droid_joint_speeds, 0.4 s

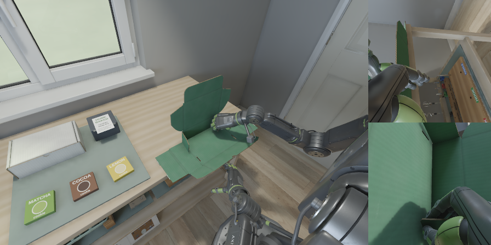R joints 20 14 -33 103 11 -64 -28, 523 -80 798, 45 -27 -85, 56 82 3, 0, tips 15 44 120, 19 55 124, 5 55 123, -12 54 120, -27 59 109. L joints -7 45 -50 130 -12 -39 -13, 320 100 762, 68 10 -73, -23 97 -8, 96, tips 15 12 123, 21 -105 125, 4 -107 125, -12 -107 122, -25 -103 103. Torso joints 405. Base. Camera 133 454 1425, 58 -45 -68, -60 -80 2

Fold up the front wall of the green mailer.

[0.00, 0.00, 0.00, 0.00, 0.00, 0.00, 0.00, 1.00, 0.000, 0.000, 0.000, 0.000, 0.000, 0.000, 0.000, 0.000, 0.000, 0.000, 0.000, 0.000, 0.000, 0.000, 0.000, 0.91, 0.10, 0.00, 0.07, 1.53, -0.55, -0.04, 0.00, 0.000, 0.000, 0.000, 0.000, 0.000, 0.000, 0.000, 0.000, 0.000, 0.000, 0.000, 0.000, -0.005, 0.005, 0.003, 0.000, 0.000, 0.000, 0.000]
